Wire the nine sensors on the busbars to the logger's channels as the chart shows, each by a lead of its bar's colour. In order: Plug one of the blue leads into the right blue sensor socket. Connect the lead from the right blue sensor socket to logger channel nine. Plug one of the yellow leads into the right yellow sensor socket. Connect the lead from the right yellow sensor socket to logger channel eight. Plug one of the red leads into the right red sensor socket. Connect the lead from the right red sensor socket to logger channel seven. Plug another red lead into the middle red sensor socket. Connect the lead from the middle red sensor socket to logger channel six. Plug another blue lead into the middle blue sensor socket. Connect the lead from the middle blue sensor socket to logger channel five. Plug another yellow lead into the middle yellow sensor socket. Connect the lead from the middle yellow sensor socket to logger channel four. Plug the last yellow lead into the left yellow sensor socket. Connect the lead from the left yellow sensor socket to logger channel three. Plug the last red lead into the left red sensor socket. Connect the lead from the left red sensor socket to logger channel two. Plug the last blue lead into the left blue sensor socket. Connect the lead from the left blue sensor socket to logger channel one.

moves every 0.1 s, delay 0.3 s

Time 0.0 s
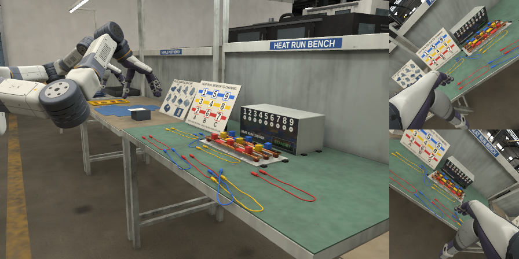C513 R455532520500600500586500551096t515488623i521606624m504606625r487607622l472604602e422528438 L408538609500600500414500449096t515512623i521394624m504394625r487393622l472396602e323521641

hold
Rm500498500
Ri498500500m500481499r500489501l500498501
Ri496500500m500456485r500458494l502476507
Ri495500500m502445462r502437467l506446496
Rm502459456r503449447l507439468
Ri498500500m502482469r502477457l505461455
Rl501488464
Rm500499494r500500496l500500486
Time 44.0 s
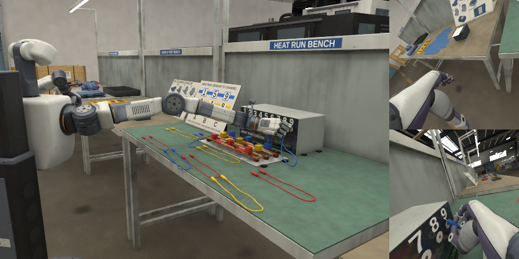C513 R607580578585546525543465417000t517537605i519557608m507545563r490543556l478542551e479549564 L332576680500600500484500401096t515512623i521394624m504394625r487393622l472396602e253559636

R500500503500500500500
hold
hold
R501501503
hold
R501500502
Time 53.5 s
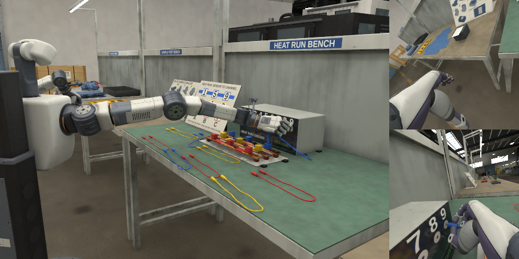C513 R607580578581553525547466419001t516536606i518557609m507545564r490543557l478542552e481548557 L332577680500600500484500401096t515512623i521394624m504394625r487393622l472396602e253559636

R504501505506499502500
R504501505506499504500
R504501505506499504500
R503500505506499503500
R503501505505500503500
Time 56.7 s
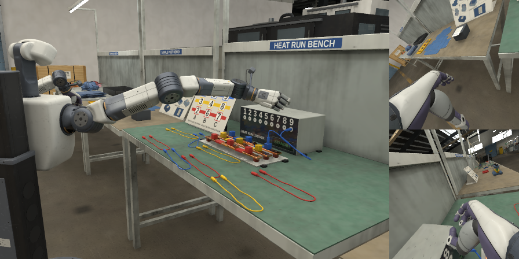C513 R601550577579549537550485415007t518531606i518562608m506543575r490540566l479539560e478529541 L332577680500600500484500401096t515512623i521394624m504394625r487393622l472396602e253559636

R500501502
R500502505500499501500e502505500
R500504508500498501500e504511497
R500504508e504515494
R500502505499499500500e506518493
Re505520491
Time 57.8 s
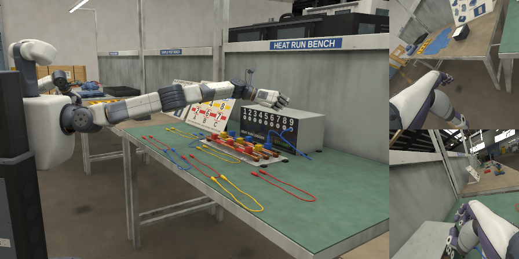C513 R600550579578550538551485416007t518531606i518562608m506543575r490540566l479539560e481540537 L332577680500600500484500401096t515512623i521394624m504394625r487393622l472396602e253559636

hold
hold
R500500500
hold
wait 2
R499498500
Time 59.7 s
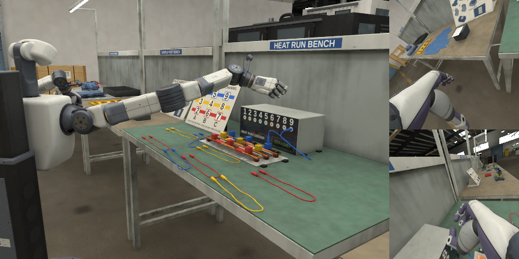C513 R594536576572559538556483419007t518531606i518562608m506543575r490540566l479539560e480535531 L332577680500600500484500401096t515512623i521394624m504394625r487393622l472396602e253559636

R481474479495494507500e492487481
R479475475494493507500e491488478
R478477471494492507500e490490476
R477480467494492507500e489492474
R475483464494491508500e488494472
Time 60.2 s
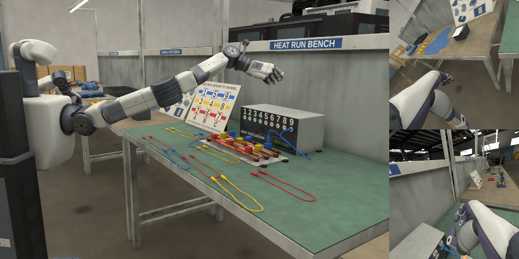C513 R585523567561569539566483427007t518531606i518562608m506543575r490540566l479539560e476529522 L332577680500600500484500401096t515512623i521394624m504394625r487393622l472396602e253559636

R473487460494490509500e487496470
R472492457494488509500e487500469
R471497455494487509500e485503467
R471502455495487508500e486507467
R471507454496487508500e485511467
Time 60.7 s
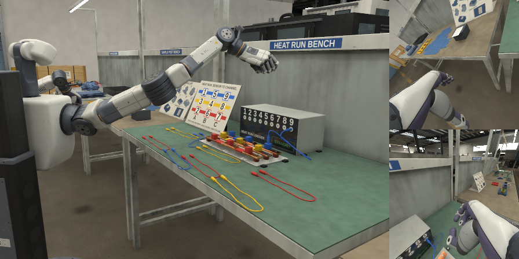C513 R572515549544581539579486440007t518531606i518562608m506543575r490540566l479539560e470526507 L332577680500600500484500401096t515512623i521394624m504394625r487393622l472396602e253559636

R471512452496486507500e485515467
R471516452496485506500e485518468
R471520453496486506500
R473525455497487505500
R474529457498487504500
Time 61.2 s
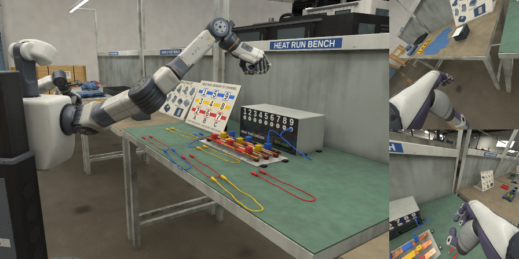C513 R556518525524588541592492462007t518531606i518562608m506543575r490540566l479539560e462533489 L332577680500600500484500401096t515512623i521394624m504394625r487393622l472396602e253559636

R475533459498487504500
R475537462498488503500
R477539467499488503500
R478541472499488503500e489536487
R479542477500488503500
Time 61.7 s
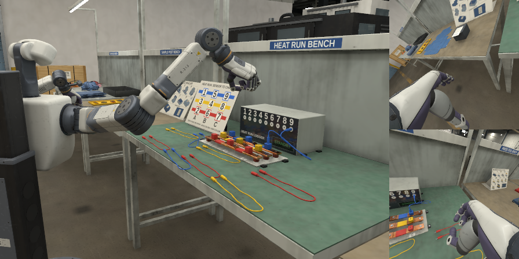C513 R543531504509591541599497483007t518531606i518562608m506543575r490540566l479539560e456545478 L332577680500600500484500401096t515512623i521394624m504394625r487393622l472396602e253559636

R480543481500488502500
R481542486501487502500
R482541491501488502500e491534498
R484539494502489501500e493534501
R485537497502489501500e493532503
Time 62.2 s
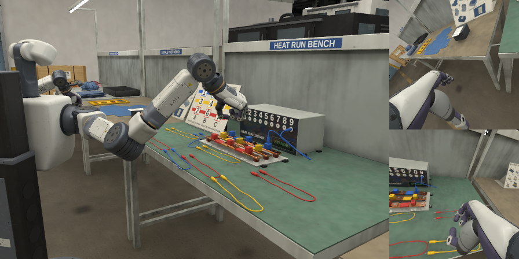C513 R530555489496591540600501507007t518531606i518562608m506543575r490540566l479539560e447568470 L332577680500600500484500401096t515512623i521394624m504394625r487393622l472396602e253559636

R486534499502489500500e493528503
R487530502502490500500e494525504
R489527503502491500500e495522504
R491523503502492500500e496518504
R493518503502494500500e496516504
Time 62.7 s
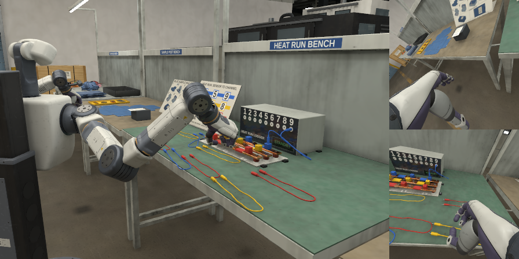C513 R522572487488590542597502525007t518531606i518562608m506543575r490540566l479539560e444581471 L332576680500600500484500401096t515512623i521394624m504394625r487393622l472396602e253559636

R493515503501495500500e497513504
R495512503501496500500
R497507502
R499503501
hold
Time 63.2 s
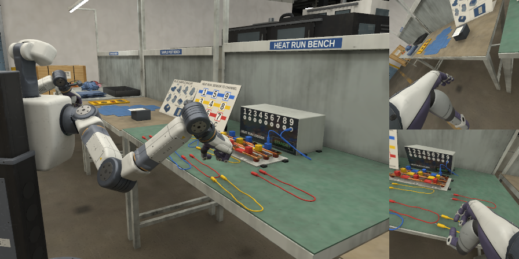C513 R517583489482589543593501537007t518531606i518562608m506543575r490540566l479539560e442591473 L332577680500600500484500401096t515512623i521394624m504394625r487393622l472396602e253559636

R500500500
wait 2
R501509506500499500500
R503519513
R505526517
R505527517
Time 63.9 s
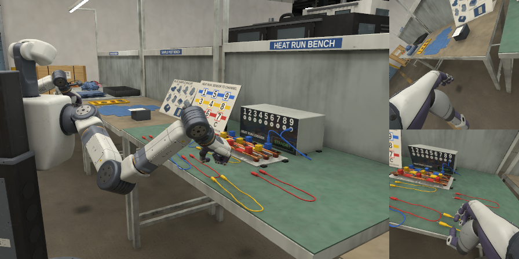C513 R517585490482588543592500539007t518531606i518562608m506543575r490540566l479539560e441592474 L332577680500600500484500401096t515512623i521394624m504394625r487393622l472396602e253559636

R504527517
R504527517
R503525514e500521515
R502523510e503522518
R502519506e504518517
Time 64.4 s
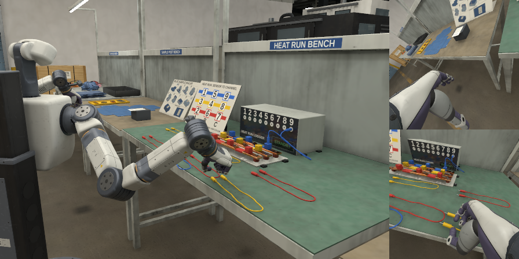C513 R519599498481588543592500540007t518531606i518562608m506543575r490540566l479539560e440602478 L332577680500600500484500401096t515512623i521394624m504394625r487393622l472396602e253559636

R501515503500499500500e503513513
R500508500e502507508
hold
R500502500
Rt499500501
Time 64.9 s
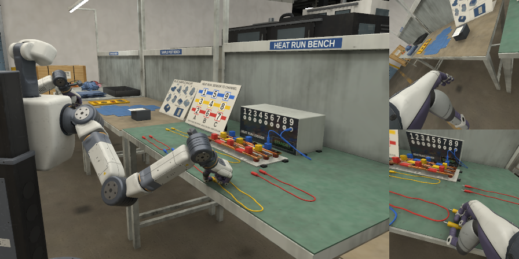C513 R520609502481588543591500540006t518531606i518562607m506543575r490540566l479539560e441610486 L332577680500600500484500401096t515512623i521394624m504394625r487393622l472396602e253559636

hold
Ri499500501
Rt499500501
hold
hold
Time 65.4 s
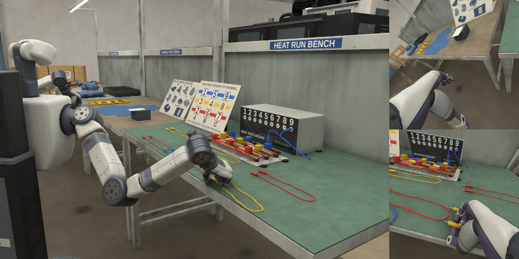C513 R520609502481588543591500541006t518532606i518562607m506543575r490540566l479539560e441610486 L332577680500600500484500401096t515512623i521394624m504394625r487393622l472396602e253559636

hold
Rt500505500i501495500
R500502499
Ri501495500
Rt500498500i500499500
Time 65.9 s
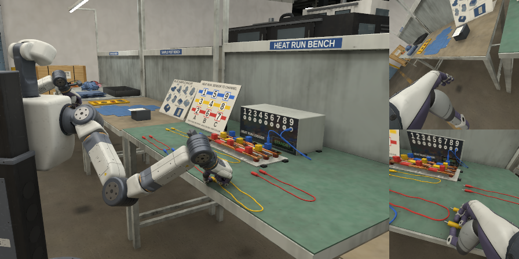C513 R520608502481588543591500541006t518532606i518562608m506543574r490540566l479539560e441610486 L332577680500600500484500401096t515512623i521394624m504394625r487393622l472396602e253559636

Rt500500498i500498498m500500499r500501499l500500499
Rt500503498i501495497m500500497r500500497l501500497
Rt500504498
Rt500505499m500500497r500500497l501501497
Ri500496499m500500497r500500497l501500497
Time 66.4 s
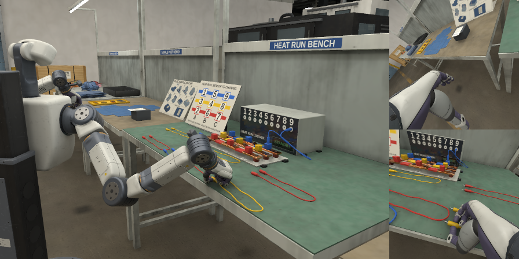C513 R520609502481588543591500541002t518534606i519558608m506543574r490540566l479539560e441610486 L332577680500600500484500401096t515512623i521394624m504394625r487393622l472396602e253559636

Rt500504499m500500497r500500497
Rt500504498m500500497r500500497l500500498
R501499501m500500497r500500497l500500498
R504484505498500499500m500500497l500500498
R510469513495499496500t500504499m500500497r500501498l500501498
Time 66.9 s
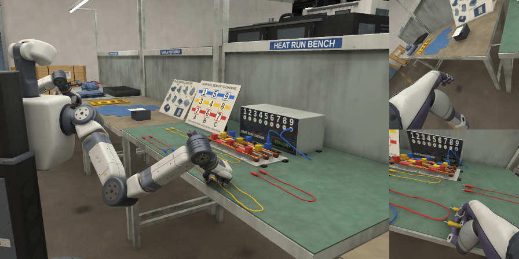C513 R520609502481588543591500541000t518535606i519557607m506543569r490540561l480539555e441610486 L332577680500600500484500401096t515512623i521394624m504394625r487393622l472396602e253559636

R521464527487497491500t500502499i500498499m500501498
R531470540480495486500t500501500m500501500r499502500l500501500
R535478546476494483500m500500501l500501501
R534484545475494482500t500502499m500500502
R532486543474494482500t500503499m500500501e522480509
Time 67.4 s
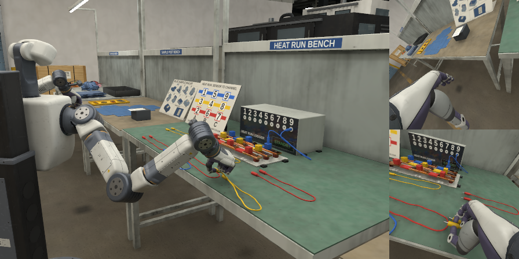C513 R526598509488594531590498543001t518535606i518557608m506544565r490541558l479540552e449603486 L332576680500600500484500401096t515512623i521394624m504394625r487393622l472396602e253559636

R531486542474494482500t500504498i500497498e522479510
R531487541474494482500i501496498m500501498r500501499l500500499e521477510
R530489540475494482500t501505498r500501498e520475510
R530488540475494481500m500501498l500500498e521475514
R530488541474494481500t501505498i501495498r500501498l500501499e522473517
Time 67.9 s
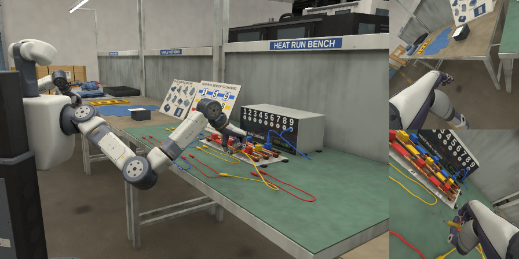C513 R544589530517598486583493555001t518535606i518557608m506544566r490542559l478541553e461591490 L332577680500600500484500401096t515512623i521394624m504394625r487393622l472396602e253559636

R532488543474494481500m500500499e524471523
R534488545474494482500e524470528
R534490544477494484500e522472531
R531495540481495486500e519476532
R523505529487497490500
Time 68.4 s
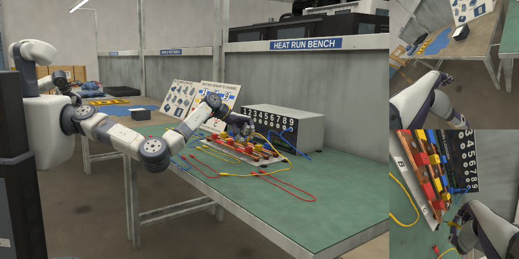C513 R561582550549572450574495567001t518535606i519557608m506545563r490543556l478542551e473576501 L332577680500600500484500401096t515512623i521394624m504394625r487393622l472396602e253559636

R515513517493498494500
R507512506
R502505501t500504498i500496498
R500500500500500500500t500502499i500498499m500500501r500499501l501499501
Rm500499502r500499502l501499502
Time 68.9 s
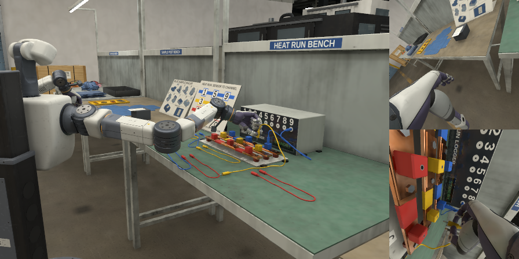C513 R573583565563547439570500572001t518535606i519557608m506545563r490543556l478542551e478569512 L332577680500600500484500401096t515512623i521394624m504394625r487393622l472396602e253559636

Rm500499503r500499503l501499502
Rm500499503l501499502
hold
hold
hold
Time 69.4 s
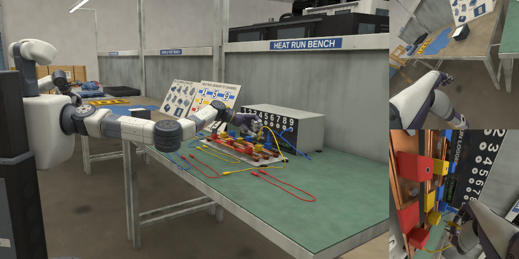C513 R574583566563547439570500572001t518535606i519557608m506544566r490542559l478541553e479568512 L332577680500600500484500401096t515512623i521394624m504394625r487393622l472396602e253559636

hold
hold
R502502498501500499500
R503504497501500498500
R504506496502500498500
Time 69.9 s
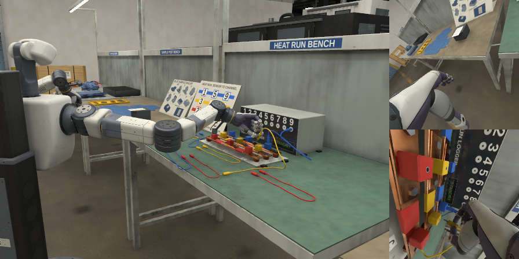C513 R574583565563547439570500572000t518535606i519557608m506544567r490542559l479540554e479568512 L332577680500600500484500401096t515512623i521394624m504394625r487393622l472396602e253559636

R504506496
R502505497501500499500
R500504499
R499503501
R499503501
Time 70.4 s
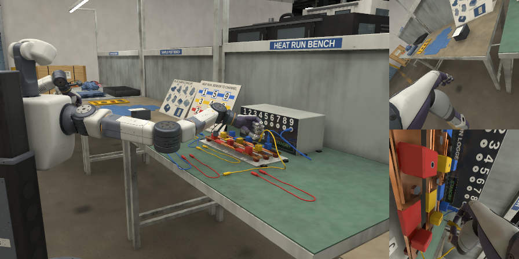C513 R575585564564547440570497572000t518535606i519557608m506544567r490542559l479540554e478569510 L332577680500600500484500401096t515512623i521394624m504394625r487393622l472396602e253559636

R499502502
R498501502
R498501503
R498501503
R498501503
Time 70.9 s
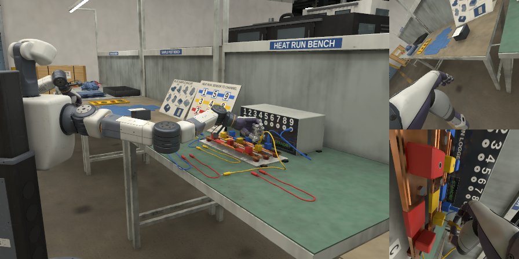C513 R575586564565547440570496572000t517535606i519557608m506544567r490542559l479540554e478569510 L332577680500600500484500401096t515512623i521394624m504394625r487393622l472396602e253559636

R497501502
hold
hold
hold
R501500501
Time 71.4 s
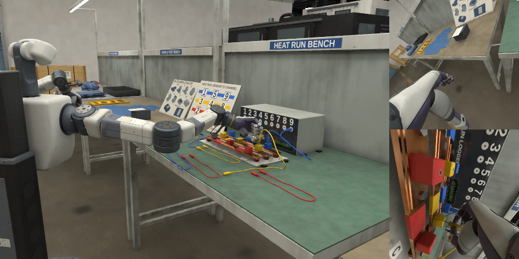C513 R573587566565547440570496572000t517535606i519557608m506544567r490542559l479540554e478569510 L332577680500600500484500401096t515512623i521394624m504394625r487393622l472396602e253559636

R501498501
R500494501
R500489500
R500491500
hold
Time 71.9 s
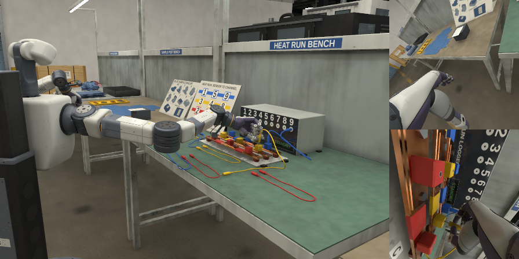C513 R574586566565547440570496572000t518535606i519557608m506544567r490542559l479540554e478569511 L332577680500600500484500401096t515512623i521394624m504394625r487393622l472396602e253559636

hold
hold
hold
hold
R502504498499500501500t501503499i500496498
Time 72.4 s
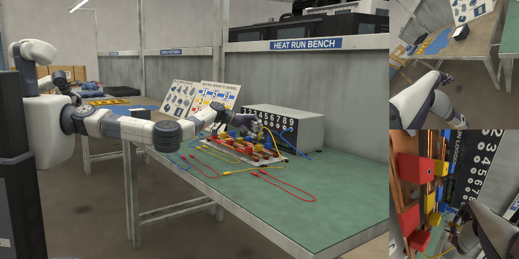C513 R574584566565547440570496572000t518535606i519557608m506544567r490542559l479540554e478569511 L332577680500600500484500401096t515512623i521394624m504394625r487393622l472396602e253559636

R503508496497500503500t501504499m500501499r500500499l500500499
R503508496i501496498l500501499
R501505499m500501498
R499504501
R499504501
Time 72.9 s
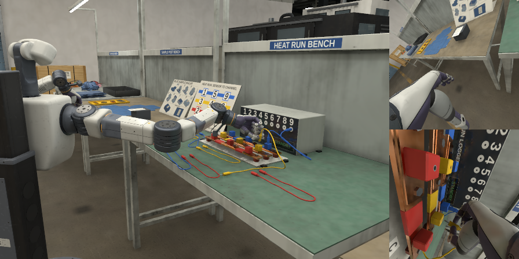C513 R574586565563547438570500572001t518535606i518557608m506544566r490542559l478541553e478568511 L332577680500600500484500401096t515512623i521394624m504394625r487393622l472396602e253559636

R499503501
R498502502
R497501503r500501499l500500499
R498501502
R499501501m500500499r500501498
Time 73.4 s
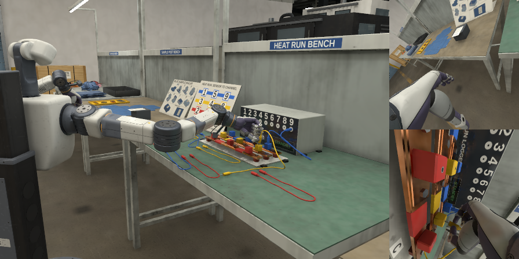C513 R574587565563547439570500572001t518535606i519557608m506545565r490542559l478541553e478568511 L332577680500600500484500401096t515512623i521394624m504394625r487393622l472396602e253559636

Rr500500499
hold
hold
hold
hold
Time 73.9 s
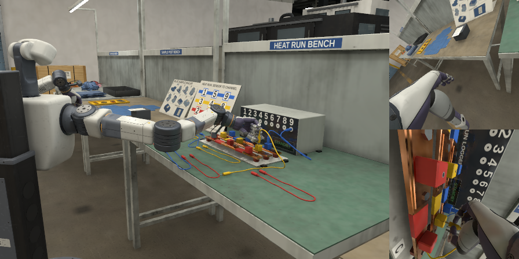C513 R573587566563547439570500572001t518535607i519557608m506545564r490543557l478541552e478568511 L332577680500600500484500401096t515512623i521394624m504394625r487393622l472396602e253559636

R500502500t501507497i501493497m500500501r500500501
R500505501t502511494i502490494
R500507501t502513493i502488493m501500500r500500499
R501508500t503516491i503486491m500500499
R501508499500499500500t503518489i502483488l500501499
R500508498500498500500t504520487i502481486m500500499
R500507499500496500500t505522485i505480485r500501499
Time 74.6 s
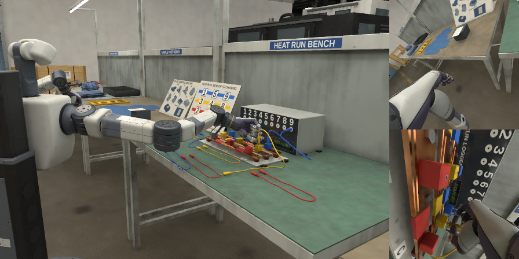C513 R573589566564547439570499572000t518536606i521557608m507545564r490542557l478541552e478568511 L332577680500600500484500401096t515512623i521394624m504394625r487393622l472396602e253559636

R500508499500495501500t505524483i505478483
R501509499500494501500
R501510499500493501500
R501509499499493501500
R501509499499494501500
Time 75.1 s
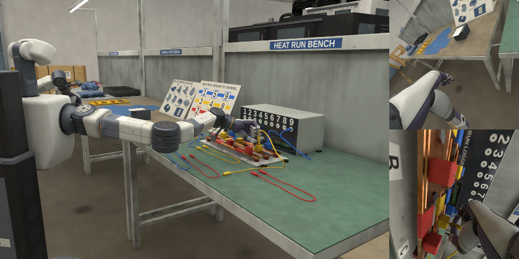C513 R573590566568547444564499577000t517536607i518557608m507545563r490543556l478542551e477569508 L332577680500600500484500401096t515512623i521394624m504394625r487393622l472396602e253559636

R501509499499494501500
R501509499500495501500
R501509499500497501500
R501508499500498500500
hold
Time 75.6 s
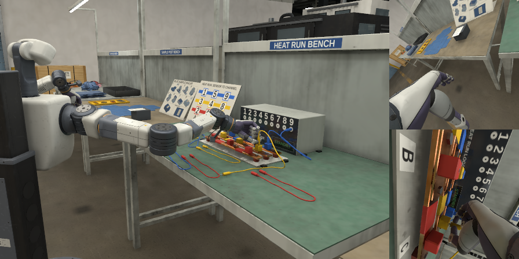C513 R573590566574547451556499583000t516536607i519557608m507545563r490543556l478542551e475570504 L332577680500600500484500401096t515512623i521394624m504394625r487393622l472396602e253559636

hold
hold
R501500500t505519488i504482487
R501498500t502507497i501493497
Rt500499500i500501500
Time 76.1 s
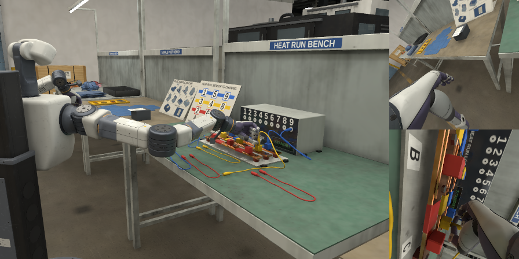C513 R573591566575547453554499584000t516536607i519557609m507545563r490543556l478542551e475571503 L332577680500600500484500401096t515512623i521394624m504394625r487393622l472396602e253559636

Rt499497500i500503500
Rt499495501i499505500
R498498500500499501500
R485492499500497503500t500498500m500499503r500498502l500499502
R472485494500495507500t501500499i500501499m500500506r500497504l500499503
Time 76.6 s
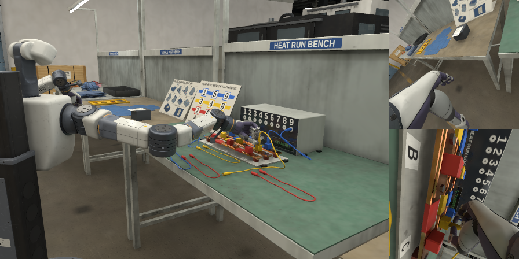C513 R573591566574547452554499584003t517534607i519559608m507545563r490543556l478542551e475570504 L332577680500600500484500401096t515512623i521394624m504394625r487393622l472396602e253559636

R468488479500489514500m500500506r500498507l501498505e483507472
R472495465500483521500m499500506l501499503e479507468
R479501458501479524500m499499505r500500503l501498504e481505473
R483502460501478525500r500500502e487500482
R484503463502478526500m500500502r500500502l501499503e495499493
